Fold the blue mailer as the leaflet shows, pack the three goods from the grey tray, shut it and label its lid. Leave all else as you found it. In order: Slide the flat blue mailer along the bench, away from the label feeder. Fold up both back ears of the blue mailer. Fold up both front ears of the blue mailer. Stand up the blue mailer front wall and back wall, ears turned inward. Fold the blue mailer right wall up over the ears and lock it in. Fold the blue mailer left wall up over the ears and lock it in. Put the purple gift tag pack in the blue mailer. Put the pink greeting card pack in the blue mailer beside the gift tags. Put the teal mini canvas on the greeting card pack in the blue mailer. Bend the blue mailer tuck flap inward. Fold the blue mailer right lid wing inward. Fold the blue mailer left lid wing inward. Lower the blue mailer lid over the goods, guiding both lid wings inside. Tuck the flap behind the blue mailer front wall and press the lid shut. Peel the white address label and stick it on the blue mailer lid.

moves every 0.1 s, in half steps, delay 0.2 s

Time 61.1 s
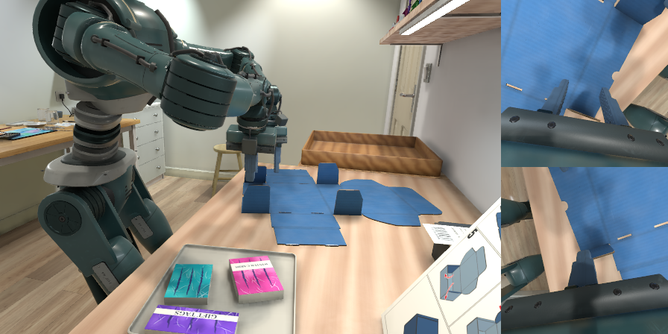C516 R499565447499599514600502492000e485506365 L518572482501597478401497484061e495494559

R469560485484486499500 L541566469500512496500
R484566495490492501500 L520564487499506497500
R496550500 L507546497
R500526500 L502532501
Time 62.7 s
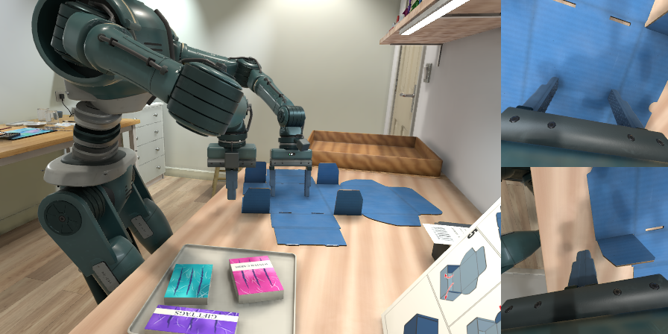C516 R491576443500600499600500505000e486511369 L530585473501598479400500496084e498504546

R520500498500504500500 L499532502
R537498497500508500500 L499534502
R540488500
R537478502
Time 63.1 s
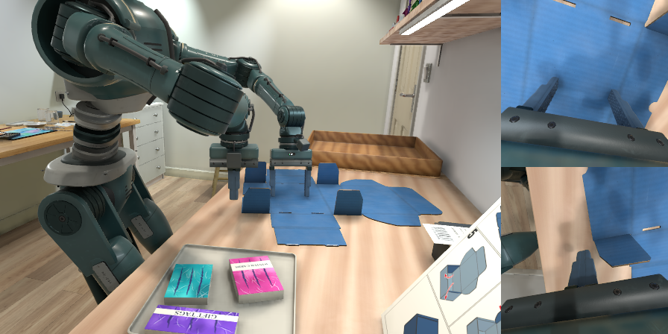C516 R494576443501600499600499502000e486510369 L530585473501598479400500496084e498504546

R541470502
R551470502
R563472505
R573478504
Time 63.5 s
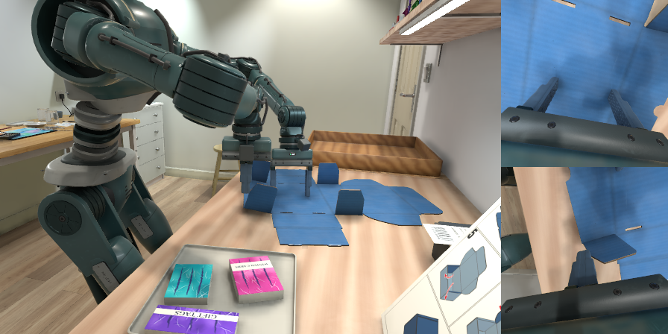C516 R501570444499600498600501502000e488507370 L531585473502598479400501495083e498504546

R579492503502502497500e515484517
R579506503
R568520501
R552524500
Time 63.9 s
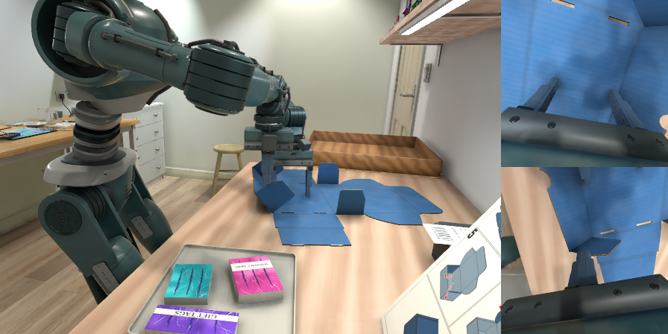C516 R516566445500600499600500501000e491504373 L531585473502598478400501495083e498504546

R524506499
R506482499
R522464500499500497500
R550462499
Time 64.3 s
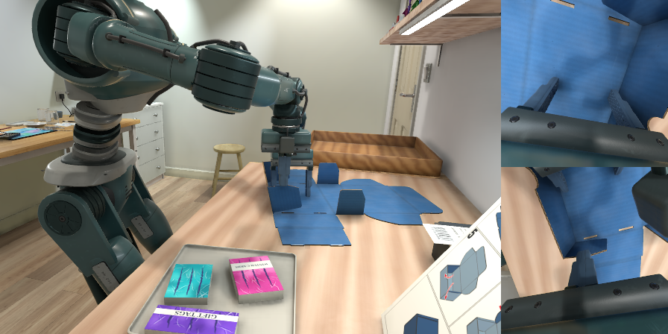C516 R522566445501600499600499501000e492504375 L531585473502598478400500495083e498504546

R578480500500500496500
R597500500500500496500
R604508500502498494500
R605510498500498493500e522494547
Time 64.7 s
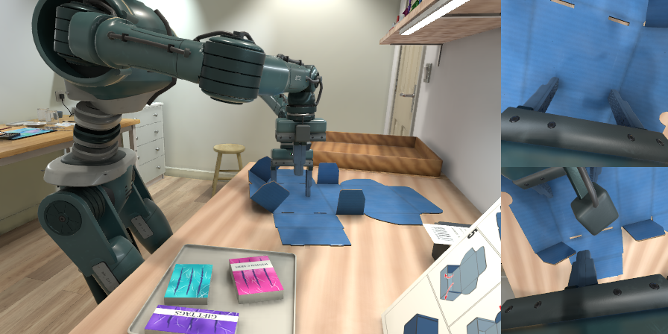C516 R536561445503600499600497501000e495501380 L531585473502598479400500495083e498504546

R605510498500500493500e522494554 Le500506496
R607510499500500493500e523496564
R605512498500500493500
R604518497500500493500
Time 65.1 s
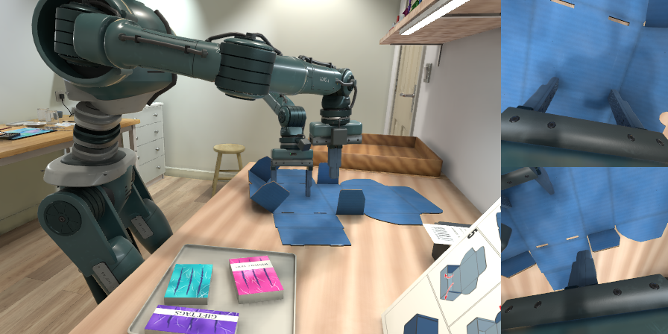C516 R557562445507600499600493501000e500500392 L531585473502598479400500495083e498503546

R584542494
R561566489
R534566488
R513550491500500500500
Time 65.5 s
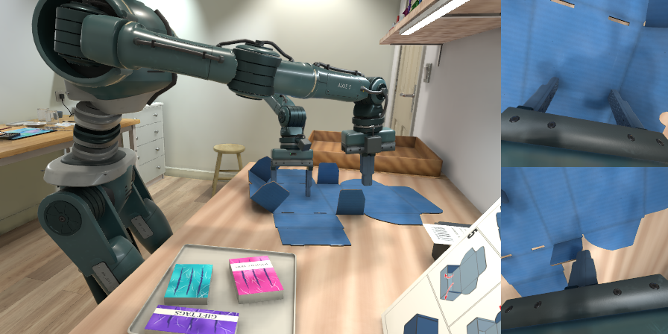C516 R574570444509600499600491501000e502503410 L531585473502598479400500495083e498503546

R493528496
R479508499
R471490501
R467482503
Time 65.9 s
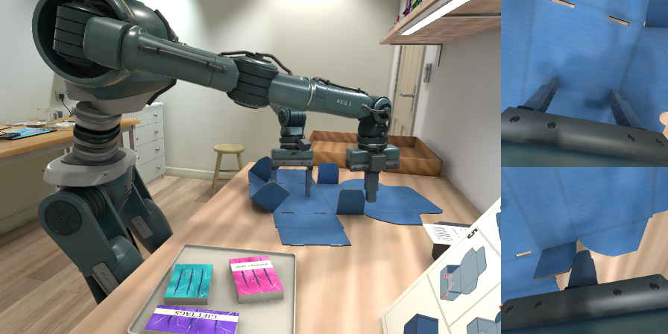C516 R573576443510600499599490501000e502506410 L531585473502598479400500495083e498503546

R461478506499500497500e496486438
R452476508500500493500
R442478509500500486500
R438484508500500481500
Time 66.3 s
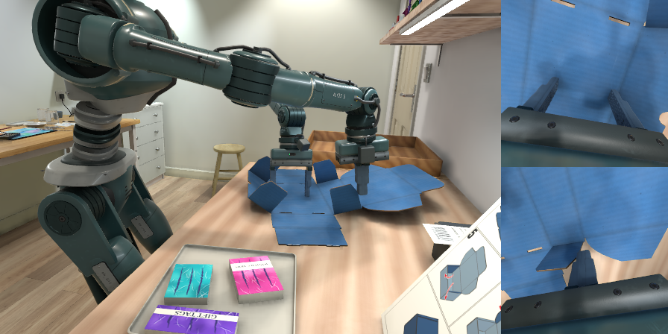C516 R566569443515599499599485501000e500503396 L530585473501598479400500497083e498503546

R434494508499498476500
R432504507500498474500
R439516506502498475500
R450524504501500479500
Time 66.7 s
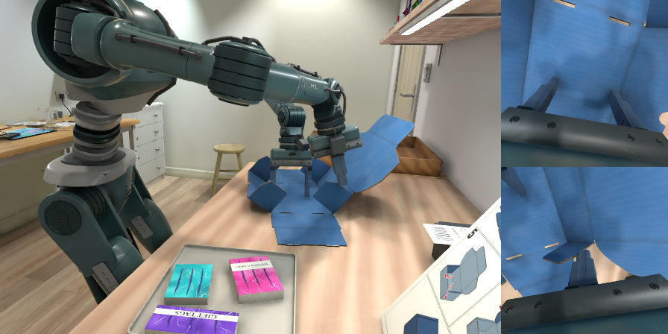C516 R554566444534594499594466502000e495502381 L530585473501598479400500497083e498503546

R466530502500500486500
R480534502e494510494
R493532500500500500500
hold
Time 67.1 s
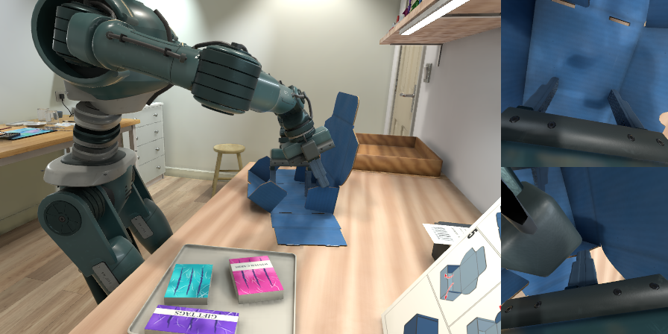C516 R546568445547589500589453501000e492505376 L530585473501598479400500497083e498503546

hold
hold
L497516512506500499500
L494492520510500499467
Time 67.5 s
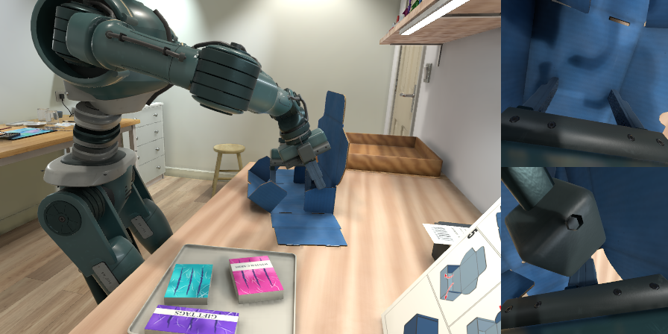C516 R545569445547588500588453501000e492505376 L530585473501598479400500497083e498503546

L492456535516502501500
L494414539517504499500
L495398542520504498500
Re499506502 L492404547519502500500e498426522
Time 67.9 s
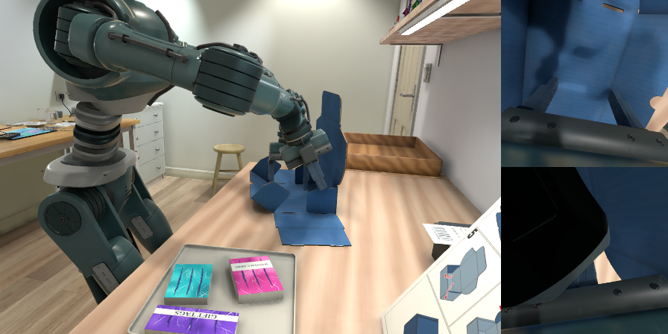C516 R546569445547588500588453501000e492505376 L529576478501599488400501498079e498496549

L479420560515502498500
L465442575512502496500
L454472584506500494500
L451498580503500495500
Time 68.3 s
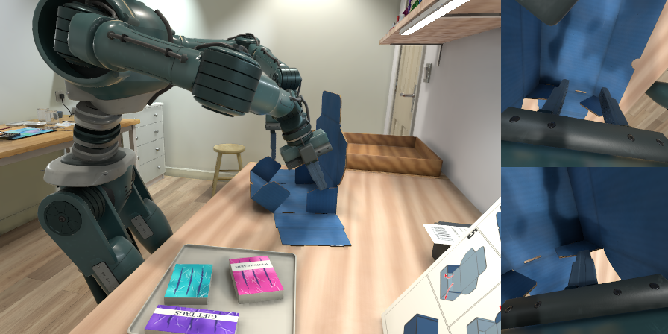C516 R546569445547588501588453501000e492505376 L524558491503600499400503500050e496482558

L467522552
L489534521500500500500
L503534502
L512526500
